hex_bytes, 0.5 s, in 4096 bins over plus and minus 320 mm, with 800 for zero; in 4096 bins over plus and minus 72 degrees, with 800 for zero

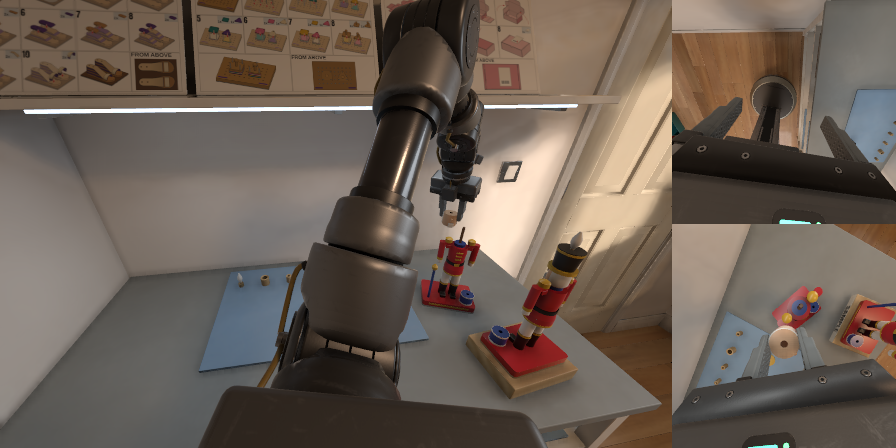R 324 310 650, 20 95 24, 76 1 -65, 36. L -403 132 -33, 0 100 0, 9 0 100, 110. Base. Head -85 28. Camera 636, 0 47 88, 100 0 0

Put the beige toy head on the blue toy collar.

8578418427E6807833C1D800800800800800800000800800800800800
